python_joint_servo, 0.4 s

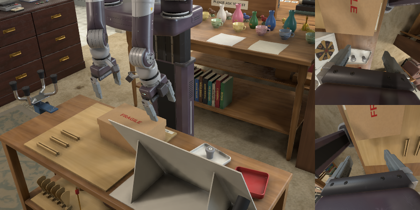R joints -38 50 28 77 4 36 128, 362 63 180, -17 -8 -98, 98 -6 -17, 94. L joints 19 61 2 102 -20 32 86, 371 339 179, -31 9 -95, -95 6 31, 94. Torso joints 883. Base. Camera 1219 1000 796, -68 -55 -49, -61 79 -5
right.servo_j([-0.671, 0.866, 0.490, 1.336, 0.073, 0.636, 2.236])
right.gripper.move(0.094)
left.servo_j([0.330, 1.063, 0.034, 1.784, -0.350, 0.558, 1.495])
left.gripper.move(0.094)
torso.move(0.883)
base.move(0.000, 0.000, 0.000)

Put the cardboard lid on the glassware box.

finish()
